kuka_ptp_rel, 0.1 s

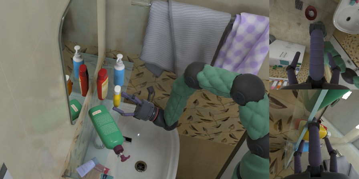R joints 79 24 60 74 -36 -109 -153, 274 -687 41, 65 -65 39, 49 75 44, 77. L joints -37 35 -2 81 -16 78 43, 488 -89 278, 0 0 -100, 0 -100 0, 102. Torso joints 471. Camera 747 9 1217, -38 -48 -80, -83 55 7

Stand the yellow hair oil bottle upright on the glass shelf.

R: PTP_REL {A1 0.33, A2 -0.26, A3 0.36, A4 0.36, A5 -0.37, A6 -0.44, A7 -0.18}
